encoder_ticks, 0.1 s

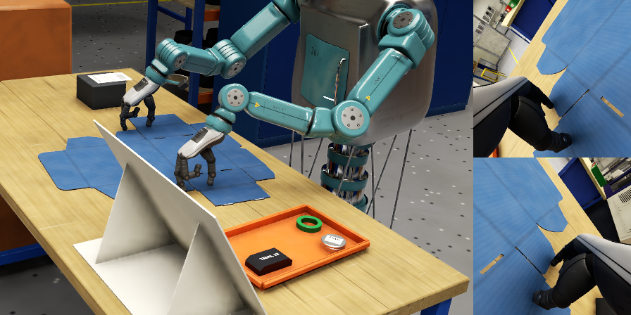R joints 50 12 -31 78 8 -84 25, 622 -192 18, -9 -15 -98, 100 -4 -9, 36, tips 15 12 124, 14 81 125, 6 44 74. L joints 54 16 -37 74 16 -79 23, 637 201 18, -9 15 -98, -100 4 9, 36, tips 15 -12 124, 13 -82 125, 6 -44 74. Torso joints 269. Base. Camera 1393 1544 765, -49 -77 -40, -86 50 9
2614,2189,1692,2938,2136,1098,2334,36,15,12,124,14,81,125,6,44,74,2664,2233,1632,2887,2233,1154,2312,36,15,-12,124,13,-82,125,6,-44,74,269,0,0,2048

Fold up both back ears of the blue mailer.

2572,2211,1752,2979,2203,1148,2336,35,15,12,124,16,82,126,6,44,74,2627,2255,1688,2913,2298,1205,2309,36,15,-12,124,16,-82,125,6,-44,74,269,0,0,2048
